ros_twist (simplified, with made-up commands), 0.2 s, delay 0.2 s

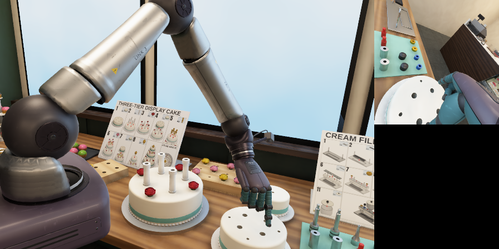R 530 -107 929, 0 0 -100, -28 -96 0, 71, tips 15 -12 123, 16 105 124, 6 44 76, -10 40 65, -21 39 59. Base. Camera -14 -501 1343, 59 76 -28, 80 -60 4

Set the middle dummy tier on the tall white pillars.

twist: {linear: {x: 0.000, y: 0.000, z: -0.022}, angular: {x: 0.00, y: 0.00, z: -0.04}}
gripper: {position: 0.047}
thumb: {thumb_x: 0.000, thumb_y: 0.005, thumb_z: -0.001}
index: {index_x: 0.003, index_y: -0.028, index_z: 0.000}
middle: {middle_x: 0.000, middle_y: 0.000, middle_z: 0.000}
ring: {ring_x: 0.000, ring_y: 0.000, ring_z: 0.000}
little: {little_x: 0.000, little_y: 0.000, little_z: 0.000}
cmd_vel: {linear: {x: 0.000, y: 0.000}, angular: {z: 0.00}}
